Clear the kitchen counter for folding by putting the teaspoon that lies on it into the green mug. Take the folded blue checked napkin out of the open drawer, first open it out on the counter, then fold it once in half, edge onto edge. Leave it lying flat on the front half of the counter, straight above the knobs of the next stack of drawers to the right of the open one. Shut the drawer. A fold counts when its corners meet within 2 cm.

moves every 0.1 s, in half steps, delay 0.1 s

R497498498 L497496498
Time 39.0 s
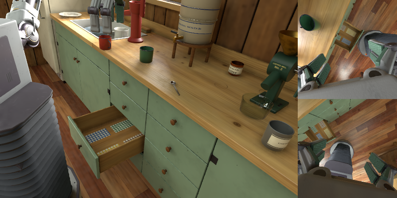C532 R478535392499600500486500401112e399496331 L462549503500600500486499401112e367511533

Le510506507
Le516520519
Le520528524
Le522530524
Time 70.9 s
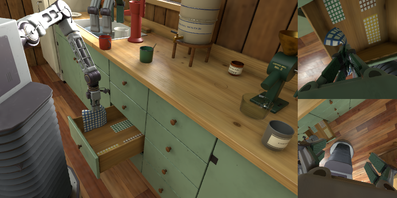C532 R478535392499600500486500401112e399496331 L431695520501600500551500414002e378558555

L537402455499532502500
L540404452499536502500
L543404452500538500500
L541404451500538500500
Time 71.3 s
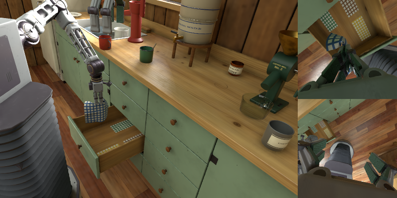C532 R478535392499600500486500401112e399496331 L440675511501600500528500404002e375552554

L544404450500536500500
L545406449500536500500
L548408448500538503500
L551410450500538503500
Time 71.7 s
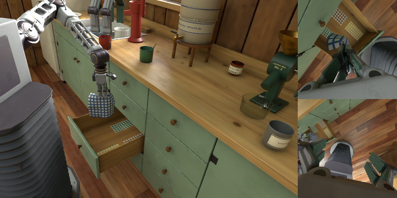C532 R478535392499600500486500401112e399496331 L449655501500600500502500400002e376554555

L555412448500538500500
L558416448500538500500
L560416448500538500500
L563420447500538500500
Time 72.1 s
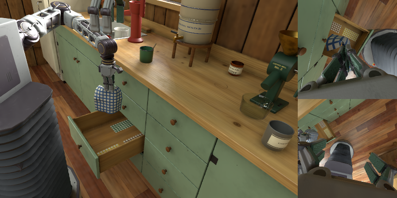C532 R478535392499600500486500401112e399496331 L462638490500600500474500403002e386565555

L566422447500538500500
L566426447500536500500
L568428448500536500500e601570457
L568428448500536500500
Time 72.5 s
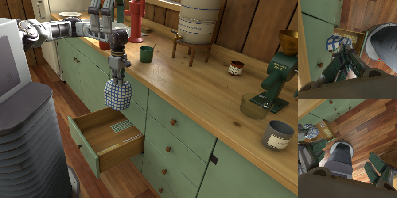C532 R478535392499600500486500401112e399496331 L476623480500600500450500414002e404582549

L569426446500536500500
L570428447501536498500
L571430450501536498500
L575440468501532498500
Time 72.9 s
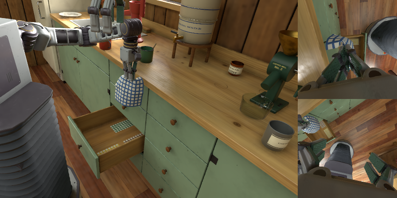C532 R478535392499600500486500401112e399496331 L491608469500600500429500430002e425588535

L580452492501526498500e561480450
L579474520500514500500e535460476
L574488541e518448493
L570496553500502497500e507450500
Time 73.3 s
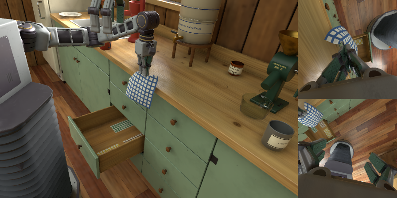C532 R478535392499600500486500401112e399496331 L508602472498600500421499439002e434581529

L569498555e509464494
L567500554
L567500554
L569502555
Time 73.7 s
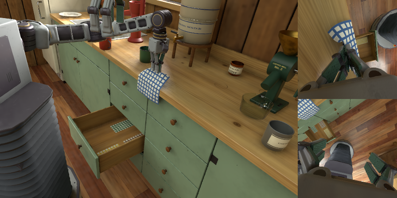C532 R478535392500600500486500401112e399496331 L525602485499600499420499440002e437575526

L567502554
L567502554
L567500554
L561508549
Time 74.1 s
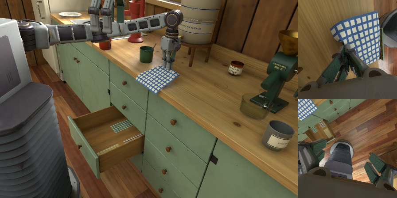C532 R478535392500600500486500401112e399496331 L538603495499600499420499440002e444573517

L554516542
L539526531
L525534520
L514540515
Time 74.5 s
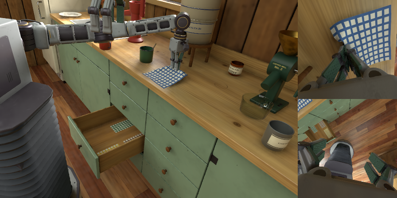C532 R478535392499600500486500401112e399496331 L548608502499600499420499440002e449571509

L511540513
L507526508
hold
hold
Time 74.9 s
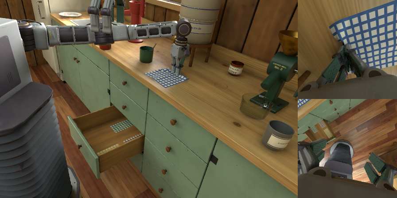C532 R478535392499600500486500401112e399496331 L550614504500600500420500440002e450573507

hold
hold
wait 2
L494496498
hold
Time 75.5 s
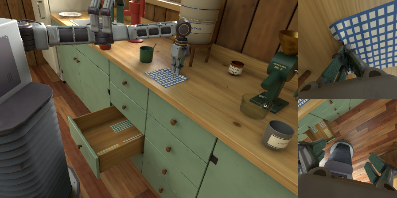C532 R478535392499600500486500401112e399496331 L550614504500600500420500439002e449573508

hold
hold
hold
L495500496
hold
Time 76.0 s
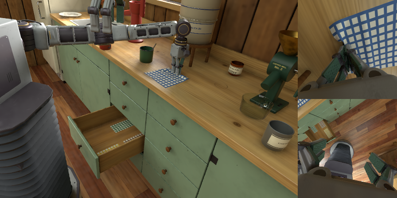C532 R478535392499600500486500401112e399496331 L550614504500600500420500439002e449573508

L497502498
hold
L497502498
L496502499
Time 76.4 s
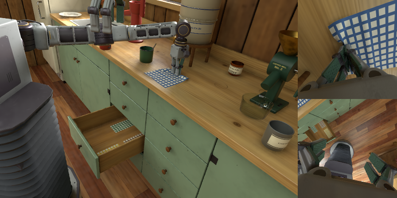C532 R478535392499600500486500401112e399496331 L550615504500600500420500439002e449573508

L497496498
L497496498
hold
hold
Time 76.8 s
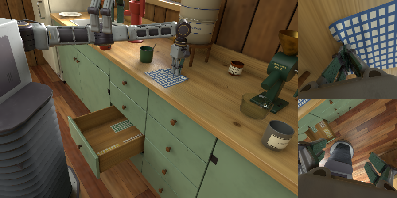C532 R478535392499600500486500401112e399496331 L550615504500600500420500439002e449573508

hold
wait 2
L496498499500500500528
hold
hold
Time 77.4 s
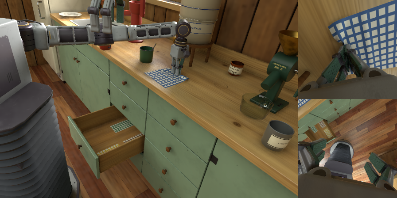C532 R478535392499600500486500401112e399496331 L549615504500600500420500439005e449573508

hold
hold
hold
hold
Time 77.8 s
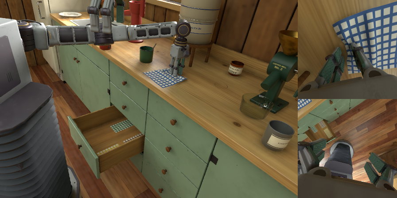C532 R478535392499600500486500401112e399496331 L549615504500600500420500439030e449573508

L497472498
L494446495
L485430487
L472434477
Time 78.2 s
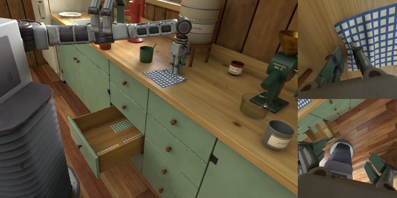C532 R478535392499600500486500401112e399496331 L549608503500600500420500439030e449570508

L458442467
L446450458
L440456454
L443460456
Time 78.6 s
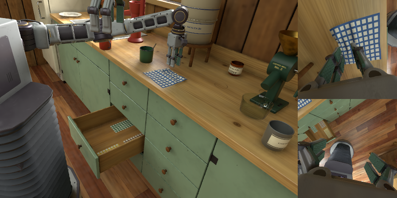C532 R478535392499600500486500401112e399496331 L539596495501600500420501439030e444571516

L462474470
L484488488
hold
hold
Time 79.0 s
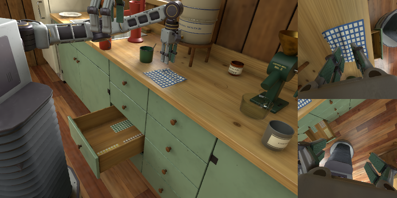C532 R478535392499600500486500401112e399496331 L534593492501600500420501439030e443571518

hold
hold
L497528500
L498560503500504500500e494522508
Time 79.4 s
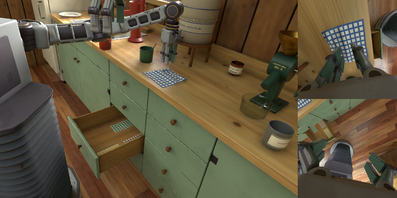C532 R478535392499600500486500401112e399496331 L534595492500600500420500440030e443572519

L497576508e491524513
L497566508500504500500
L496552502
L497536498
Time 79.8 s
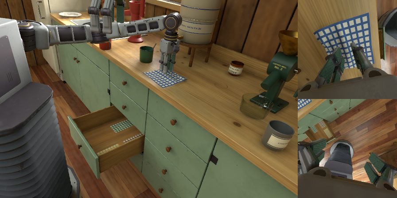C532 R478535392499600500486500401112e399496331 L534609493499600500419499442030e440577522

L497520498501500498500
L497510498
L498504499
L498504499
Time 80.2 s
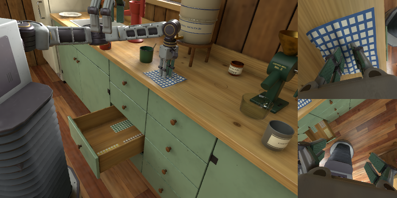C532 R478535392499600500486500401112e399496331 L534614493500600500419500442030e440579522

hold
hold
L497496498
hold
hold
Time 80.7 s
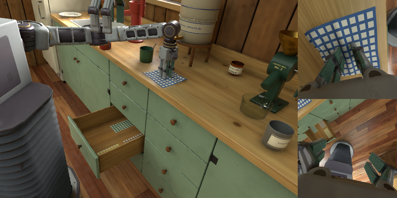C532 R478535392499600500486500401112e399496331 L534615493500600500419500442030e439579522

L498498499
hold
L497498498
hold
hold
L498500499
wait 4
L497500498500500500490
L497500498500500500490
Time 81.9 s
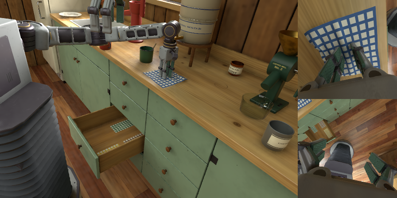C532 R478535392499600500486500401112e399496331 L534615493500600500419500442028e440579522

L498500499500500500490
L498496499500500500490
L497496498500500500491
L497496498500500500495
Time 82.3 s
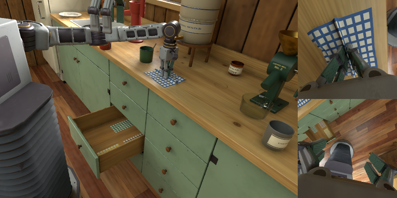C532 R478535392499600500486500401112e399496331 L534615493500600500419500442008e440579522

hold
hold
hold
hold
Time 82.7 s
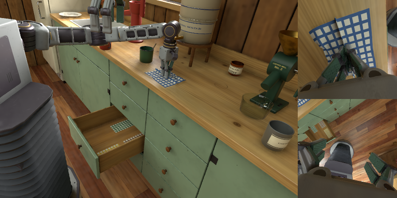C532 R478535392499600500486500401112e399496331 L534615493500600500419500442002e440579522

L497470498
L497444498
L497432498
L497436498
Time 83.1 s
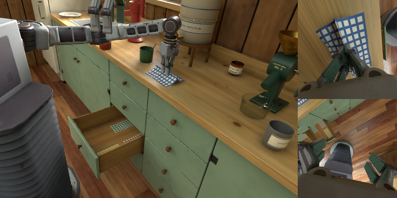C532 R478535392499600500486500401112e399496331 L534605493500600500419500442002e441576521

L498434499501500498500
L498434499
Re506504505 L497434498e511466485
L495440496e509460487
